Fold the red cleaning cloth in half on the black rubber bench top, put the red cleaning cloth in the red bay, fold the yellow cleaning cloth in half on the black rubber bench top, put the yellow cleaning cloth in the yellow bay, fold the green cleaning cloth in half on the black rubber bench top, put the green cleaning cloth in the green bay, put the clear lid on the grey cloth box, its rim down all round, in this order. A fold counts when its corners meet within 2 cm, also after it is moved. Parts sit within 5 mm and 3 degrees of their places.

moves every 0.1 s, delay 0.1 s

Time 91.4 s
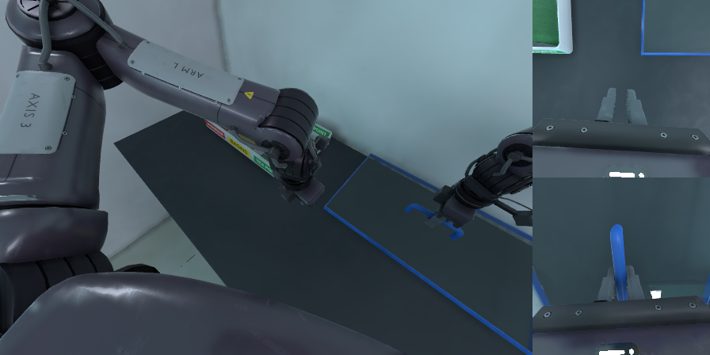C553 R612628319500600500432500427013e623538249 L522615325522596520567500426015e439525327

R470473528e481480531
R467481531500500500500e478485535
R464489533e476494538
R462495534e472494538
R462497535501500500500e467493538
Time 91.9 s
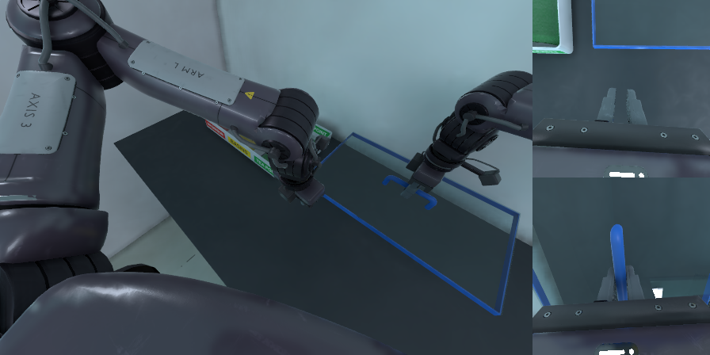C553 R594620336500600499431500427013e611531267 L523615325522596520567500426015e439525327

R462497535e464496537
R462498534
R464498533
R467498531
R475498523
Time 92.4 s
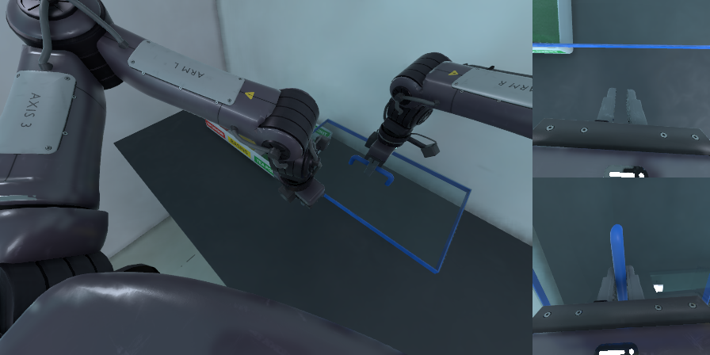C553 R575620355500600500431500428013e591532284 L523615325522596520567500426015e440525326

R484498514
R493497505500501500500
hold
hold
hold
